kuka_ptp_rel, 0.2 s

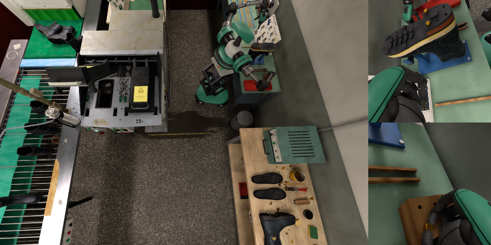R joints 103 81 -117 110 76 -32 10, 490 -319 822, 0 0 -100, 91 42 0, 3, tips 18 33 107, 19 57 108, 7 44 68, -10 40 60, -21 39 54. L joints 126 53 -96 84 124 -94 -53, 492 241 1125, -1 24 -97, -2 97 24, 71, tips 15 12 123, 15 -104 124, 6 -43 74, -10 -40 66, -21 -39 59. Torso joints 228. Base. Camera -929 -908 2448, 11 25 -96, 93 -38 1

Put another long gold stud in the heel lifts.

R: PTP_REL {A1 0.42, A2 0.40, A3 0.42, A4 0.54, A5 0.24, A6 -0.82, A7 -0.08}
R: GRIP(0.0)
R: SET_middle({middle_x 0.0, middle_y 0.0, middle_z -1.8})
R: SET_ring({ring_x 0.9, ring_y 0.8, ring_z -1.5})
R: SET_little({little_x -1.1, little_y 1.4, little_z -1.8})
L: PTP_REL {A1 0.02, A2 0.05, A3 0.01, A4 0.07, A5 0.00, A6 0.00, A7 0.03}
